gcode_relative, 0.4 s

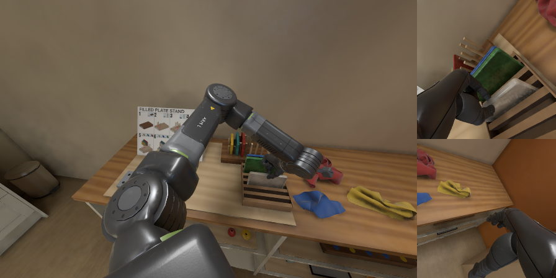R 503 -190 312, 0 0 -100, 100 0 0, 96, tips 15 -12 123, 21 106 124, 4 106 125, -13 107 122, -28 104 102. L 462 288 131, -18 19 -97, -64 -77 -3, 2, tips 15 -34 124, 16 -58 126, 6 -44 69, -10 -40 61, -21 -40 55. Base. Head 60 36. Camera 46 76 613, 40 70 -59, 86 -51 -2

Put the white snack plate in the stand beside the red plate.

T2 G91 G1 X-0.4 Y0.0 Z16.3 A0.0 B0.0 C0.0 S0.0
T2 M100 (thumb) 0.6 0.5 0.9
T2 M100 (middle) 0.1 -0.2 -4.4
T2 M100 (ring) 0.2 -1.1 -4.1
T2 M100 (little) -0.8 -0.6 -2.6
